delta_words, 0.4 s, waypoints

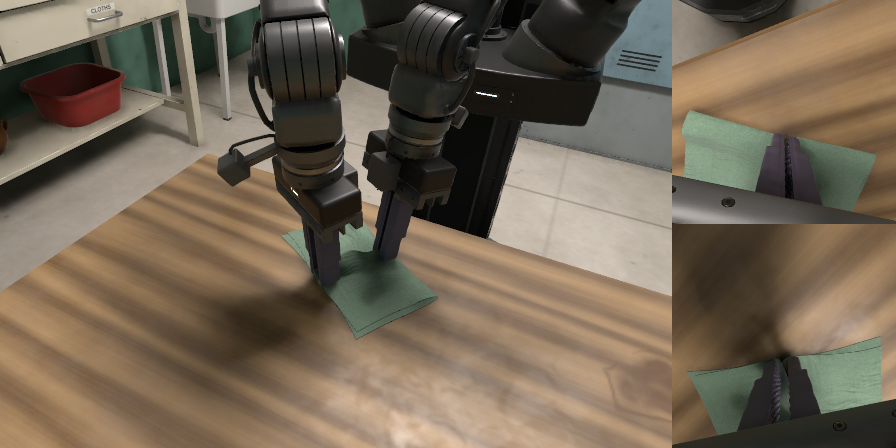R 4 406 445, 11 99 6, -52 0 85, 11. L 84 410 493, -11 99 -7, 52 0 -86, 3. Camera 1174, 3 60 80, 100 -4 0

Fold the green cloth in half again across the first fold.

R right 0 tipaway 0 close 6 L right 1 down 3 away 1 tipaway 0 open 1
